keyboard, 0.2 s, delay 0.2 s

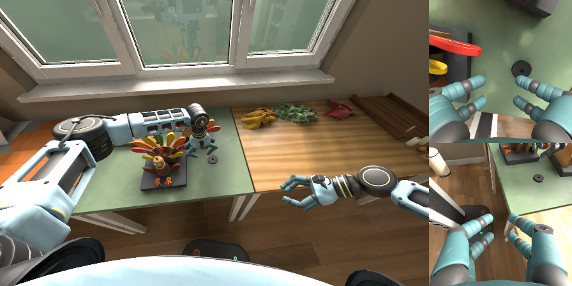R 254 498 172, -72 69 9, 11 -2 99, 23, tips 19 -20 131, 19 20 131, -19 20 131, -19 -20 131. L -62 551 380, -1 100 -2, 95 1 30, 41, tips 19 28 113, 19 -29 113, -19 -28 113, -19 28 113. Base. Camera 632, 0 78 63, 100 0 0

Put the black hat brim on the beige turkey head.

R> x1 L> d4 f17 w2
